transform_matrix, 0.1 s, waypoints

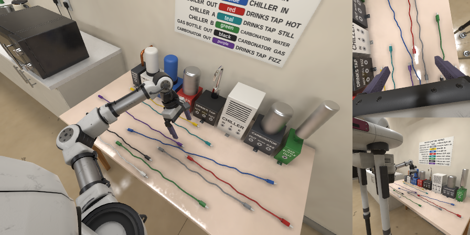R 693 66 228, -1 -42 -91, -100 4 -1, 110. Base. Camera 269 -112 829, 58 29 -76, 48 -88 3
matrix: -0.043 -0.999 -0.009 0.693 -0.904 0.043 -0.425 0.066 0.425 -0.011 -0.905 0.228; gripper: 0.110
base: 0.000 0.000 0.000

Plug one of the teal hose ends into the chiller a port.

matrix: -0.043 -0.999 -0.007 0.693 -0.904 0.042 -0.426 0.066 0.426 -0.013 -0.904 0.229
base: 0.008 -0.010 -0.071
